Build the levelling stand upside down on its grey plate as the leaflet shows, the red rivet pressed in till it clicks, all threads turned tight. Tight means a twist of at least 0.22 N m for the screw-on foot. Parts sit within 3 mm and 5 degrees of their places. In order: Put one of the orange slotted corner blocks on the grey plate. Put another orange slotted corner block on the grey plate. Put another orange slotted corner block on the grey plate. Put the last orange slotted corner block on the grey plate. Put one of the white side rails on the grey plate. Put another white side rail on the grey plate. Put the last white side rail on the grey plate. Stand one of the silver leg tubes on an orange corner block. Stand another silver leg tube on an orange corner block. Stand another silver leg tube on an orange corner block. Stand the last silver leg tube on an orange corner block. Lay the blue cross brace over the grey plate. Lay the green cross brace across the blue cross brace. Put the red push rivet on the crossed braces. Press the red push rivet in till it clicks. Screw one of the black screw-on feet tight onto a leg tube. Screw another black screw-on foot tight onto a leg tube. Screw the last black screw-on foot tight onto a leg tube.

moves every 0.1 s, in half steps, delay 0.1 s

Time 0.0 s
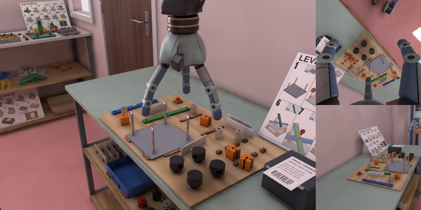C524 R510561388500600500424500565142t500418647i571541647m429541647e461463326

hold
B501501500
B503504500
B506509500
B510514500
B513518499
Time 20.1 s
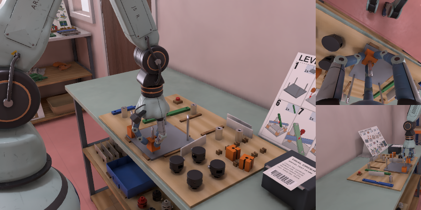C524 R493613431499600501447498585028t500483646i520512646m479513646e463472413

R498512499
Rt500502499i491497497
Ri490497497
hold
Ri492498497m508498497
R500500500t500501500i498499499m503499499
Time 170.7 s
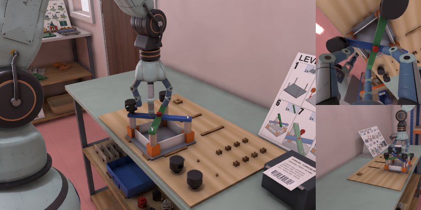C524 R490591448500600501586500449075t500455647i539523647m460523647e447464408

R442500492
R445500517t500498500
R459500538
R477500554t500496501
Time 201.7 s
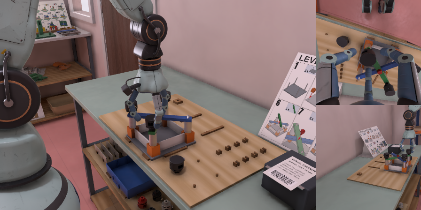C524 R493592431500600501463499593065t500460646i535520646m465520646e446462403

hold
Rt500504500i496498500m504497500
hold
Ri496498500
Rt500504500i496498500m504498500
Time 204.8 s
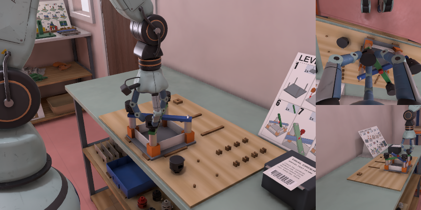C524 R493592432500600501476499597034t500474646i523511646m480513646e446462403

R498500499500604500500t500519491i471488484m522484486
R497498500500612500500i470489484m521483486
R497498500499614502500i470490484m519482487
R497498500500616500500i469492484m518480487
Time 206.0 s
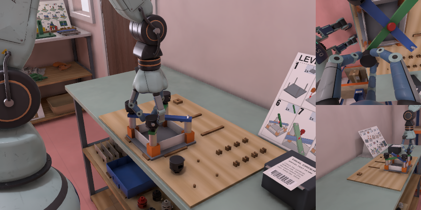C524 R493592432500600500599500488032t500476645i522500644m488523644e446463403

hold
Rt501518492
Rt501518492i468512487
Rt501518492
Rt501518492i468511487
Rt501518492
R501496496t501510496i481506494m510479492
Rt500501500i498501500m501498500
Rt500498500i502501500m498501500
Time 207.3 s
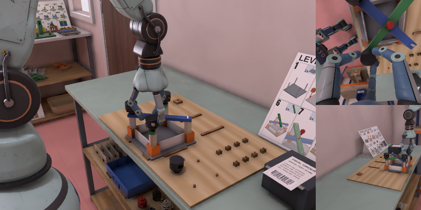C524 R493590431500600500599500486049t500467646i531507645m479526645e444462402

R518464478500480500500t500496501i503512502m490495502
R531472466500470500500i499507501m496495501
R538496456500466500500m498496500
R541518453500468500500i498500500
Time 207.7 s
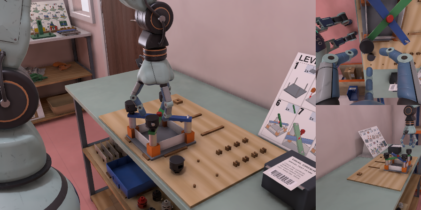C524 R499585424500600501600500507060t500462647i534518646m468520647e443461400

R539532452498468499500i499500500
R535542456498466499500
R528552466498466499500
R521560474498466499500
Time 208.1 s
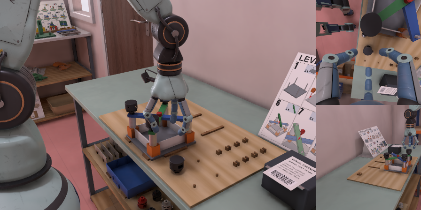C524 R506592416500600501596500529059t500463647i533518646m468519646e450463401

R515564481500468500500
R510562488500470500500
R505550494500476497500
R500534497500484497500
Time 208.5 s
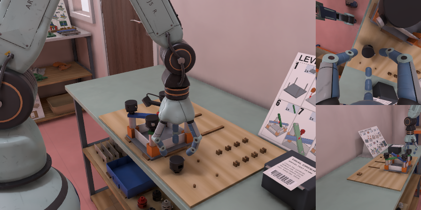C524 R509606412499600500586500550059t500463647i533518646m468519646e463469403

R498516499500492500500
hold
hold
R500508500t500505500i496498500m503498500
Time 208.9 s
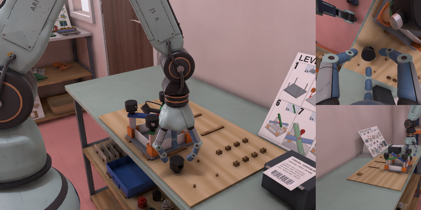C524 R509609412500600500584500555059t500463647i533518646m468519646e467472404

R500518500
R500524503500498500500t500505500i496498500m504497500
R500524503t500505500i496498500m503498500
R500516500t500505500i496498500m503498500
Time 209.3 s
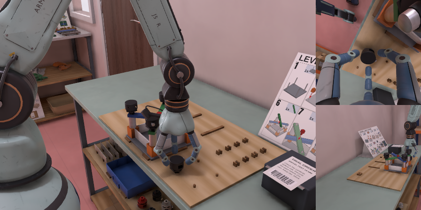C524 R509614413500600500583500556049t500468647i529516646m472517646e471474405

R498510499t500505500i496498500m504498500
Rt500505500i496498500m503498500
Rt500505500i496498500m503498500
Rt500505500i496498500m503498500
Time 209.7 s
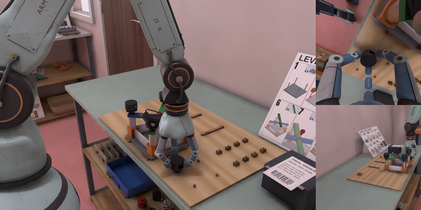C524 R509615412500600500583500556039t500474647i524514646m475515646e472475406

Rt500499500i496498500m504498500
Rt500501500i499499500m501499500
Rt500505498i495497498m505497498
Rt500510496i491495496m509495496
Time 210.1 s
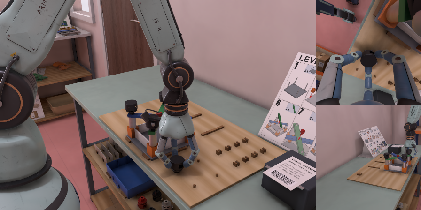C524 R509615412500600500583500556037t500475647i523513647m476514647e472475406

R500496500t500510496i489494495m511494495
R500484500m510494496
R502470501500494500500
R506456512500470500500
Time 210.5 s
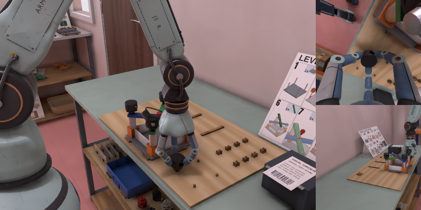C524 R509612413500600501582500557035t500476646i522513646m477514646e469473405

R508448525500444500500
R511450537500432500500
R515456548500430500500
R517462555500432500500
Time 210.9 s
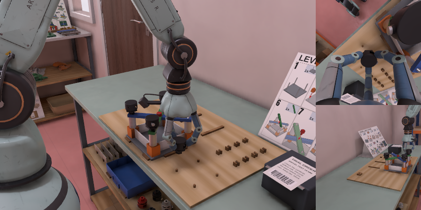C524 R512601420500600500547500588035t500476646i522513646m477514646e462469405

R519466556500432500500
R517466555500432500500
R519466556500430500500
R519466556500430500500
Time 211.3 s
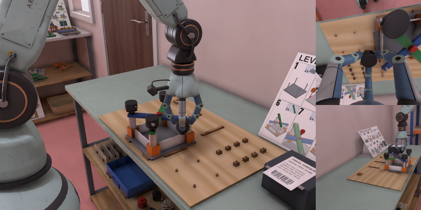C524 R516593433500600500496500600035t500476646i522513646m477514646e460469408

R519466556502432501500
R519468556502432501500
R517476555501434498500
R513496544501442498500
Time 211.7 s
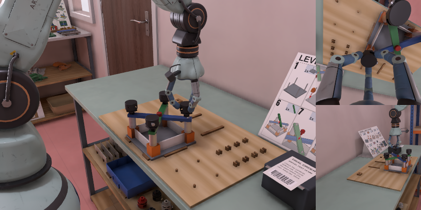C524 R519586445500600500447500585035t500476646i522513646m477514646e460470411

R510514529500454500500m509493496
R504516514500474500500
R502506504
hold
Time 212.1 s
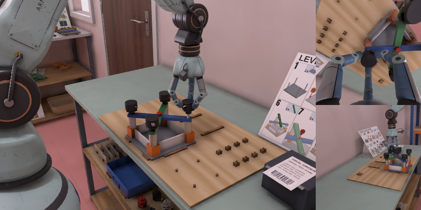C524 R521588449500600500429500571035t500476646i522513646m476513646e463472413

hold
R498500496
R497502495
R498504496
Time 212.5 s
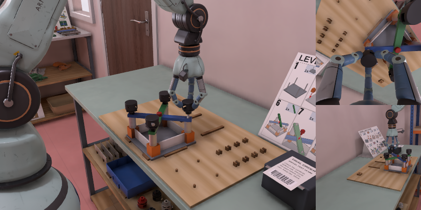C524 R520589448500600500430500571035t500476646i522513646m476513646e462472413

R500508497
R500510500
R500510500502506501500
R500506500502528501500
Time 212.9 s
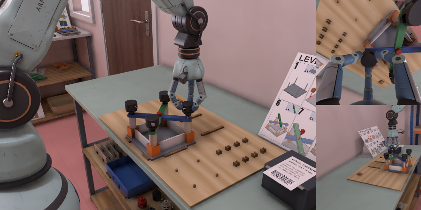C524 R520590448500600500431500572035t500476646i522513646m476513646e463473413

R500502500500554500500
R497500500498576499500
R497500500500590500500
R497498500500594500500
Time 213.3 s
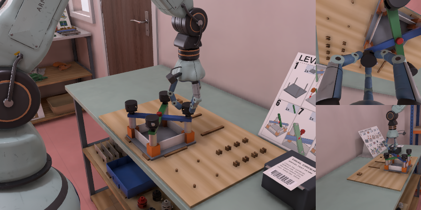C524 R520591448500600501477499597035t500476646i522512646m476513646e463473414

R499498502500598500500
R499498502500596500500
R499498502500596500500
R499498502502598501500
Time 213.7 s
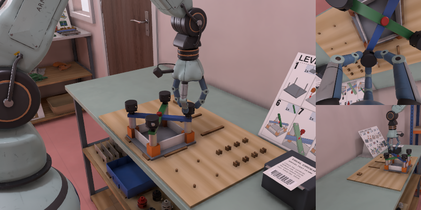C524 R520591448501600500541499591035t500476646i522512646m476514646e463473414

R499498502502598501500
R499500502499598502500
R500500500499588502500
R500498500500556500500
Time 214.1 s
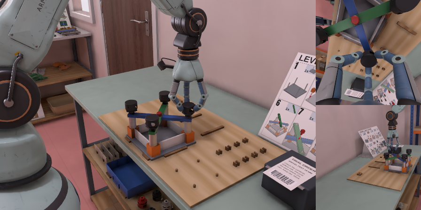C524 R520591449500600500594500533035t500476646i522512646m476514646e463473414

hold
hold
hold
R502498501t500504498i495498498m505496498
R506498502t500501500i499500500m501500500
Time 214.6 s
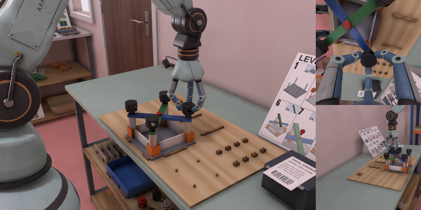C524 R520591449500600500597499525035t500476646i522512646m476514646e463473414

R516498513t500498500i502501500m498501500
R528498525t500497500i504503500m496503500
R537500543t500491499i510506500m490506500
R542502550t500485498i516510501m484510501
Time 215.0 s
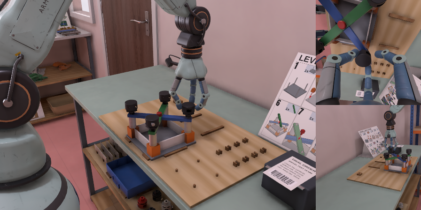C524 R524590454500600500597500525051t500461648i526514646m472516646e467476417

R552502537t500488497m487508500
R558502514t500490497m492505500
R554500484t500498500i504503500
R543500463t500503501i502501500
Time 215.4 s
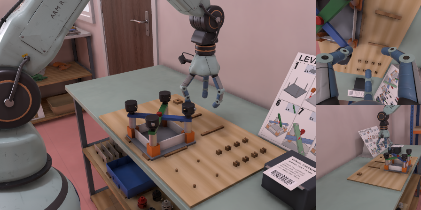C524 R536591458500600500597500525077t500451645i539522647m460523647e473482419

R523500444t500503502
R498500439t500502501
R472500449
R454500468500500500500
